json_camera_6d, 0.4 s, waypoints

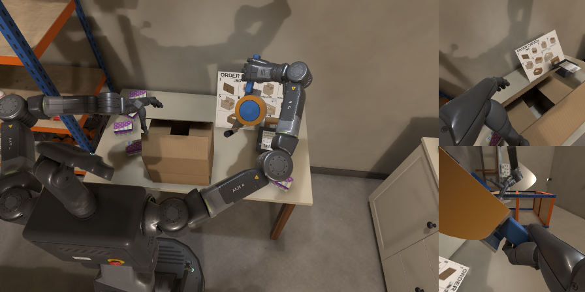R 99 -269 1074, -28 -30 91, -95 0 -30, 0, tips 36 62 104, 20 35 72, 5 33 72, -9 29 69, -21 29 69. L -263 -109 1164, 33 59 73, -28 80 -52, 96, tips 15 22 117, 21 -115 119, 4 -117 119, -12 -117 116, -28 -114 95. Base. Camera 2047, 0 -57 -82
{"right": {"position": [0.099, -0.269, 1.074], "rotation": [-0.091, 0.954, 0.285, -0.954, -0.002, -0.298], "gripper": 0.000, "thumb": [0.036, 0.062, 0.104], "index": [0.020, 0.035, 0.072], "middle": [0.005, 0.033, 0.072], "ring": [-0.009, 0.029, 0.069], "little": [-0.021, 0.029, 0.069]}, "left": {"position": [-0.263, -0.109, 1.164], "rotation": [0.900, 0.034, -0.435, -0.283, 0.803, -0.524], "gripper": 0.096, "thumb": [0.015, 0.022, 0.117], "index": [0.021, -0.115, 0.119], "middle": [0.004, -0.117, 0.119], "ring": [-0.012, -0.117, 0.116], "little": [-0.028, -0.114, 0.095]}, "base": [0.000, 0.000, 0.000]}

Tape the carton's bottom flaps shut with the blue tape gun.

{"right": {"position": [0.084, -0.254, 1.073], "rotation": [-0.006, 0.887, 0.461, -0.939, 0.153, -0.307], "gripper": 0.000, "thumb": [0.034, 0.065, 0.102], "index": [0.020, 0.043, 0.053], "middle": [0.005, 0.045, 0.057], "ring": [-0.010, 0.039, 0.046], "little": [-0.022, 0.039, 0.045]}, "left": {"position": [-0.262, -0.083, 1.197], "rotation": [0.903, 0.028, -0.429, -0.275, 0.805, -0.526], "gripper": 0.096, "thumb": [0.015, 0.010, 0.123], "index": [0.021, -0.103, 0.125], "middle": [0.004, -0.104, 0.125], "ring": [-0.012, -0.104, 0.122], "little": [-0.028, -0.103, 0.103]}, "base": [0.000, 0.000, 0.000]}
